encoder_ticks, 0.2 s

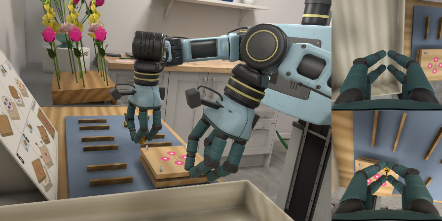R joints 79 20 -78 88 -101 98 -38, 483 -36 105, 0 0 -100, 25 -97 0, 0, tips 19 -7 130, 19 6 131, -19 7 131, -19 -7 131. L joints 57 66 -50 127 -105 89 -35, 448 223 147, 31 -13 -94, -2 -99 13, 2, tips 19 9 131, 19 -9 131, -19 -9 131, -19 9 131. Torso joints 647. Base. Camera 674 623 376, -34 -90 -28, -94 33 9
2944,2271,1166,3050,895,3165,1617,0,19,-7,130,19,6,131,-19,7,131,-19,-7,131,2693,2801,1483,3496,848,3058,1646,2,19,9,131,19,-9,131,-19,-9,131,-19,9,131,647,0,0,2048

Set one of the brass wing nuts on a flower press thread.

2932,2217,1148,3094,890,3159,1650,0,19,1,127,19,-8,124,-19,-7,124,-19,7,124,2693,2800,1483,3496,848,3058,1646,1,19,9,131,19,-9,131,-19,-9,131,-19,9,131,647,0,0,2048
